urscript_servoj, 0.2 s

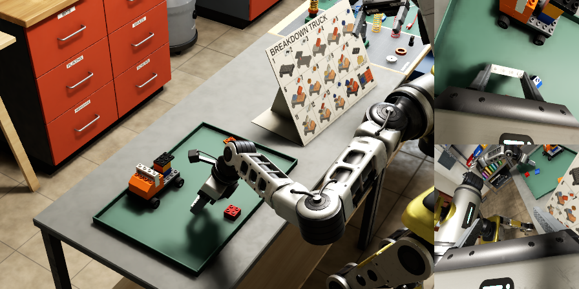R joints 69 39 -35 108 -48 89 -10, 325 -66 1171, -39 79 -48, 90 20 -40, 110. L joints 100 113 -112 122 -120 60 45, 327 513 892, 43 22 -88, 45 -89 0, 63. Torso joints 390. Base. Camera -611 1185 1989, 62 -48 -62, -62 -79 -1
servoj([1.2047, 0.6739, -0.6125, 1.8811, -0.8375, 1.5588, -0.1821]) # right
rq_move(0) # right
servoj([1.7495, 1.9664, -1.9476, 2.1363, -2.0910, 1.0507, 0.7813]) # left
rq_move(109) # left
set_torso([0.390])
set_base([0.000, 0.000, 0.0000])

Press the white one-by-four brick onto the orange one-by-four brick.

servoj([1.2035, 0.6744, -0.6121, 1.8819, -0.8376, 1.5587, -0.1828]) # right
servoj([1.8093, 1.8318, -1.8933, 2.0910, -2.0955, 1.2507, 1.0500]) # left
rq_move(140) # left
set_base([0.000, 0.000, -0.0001])
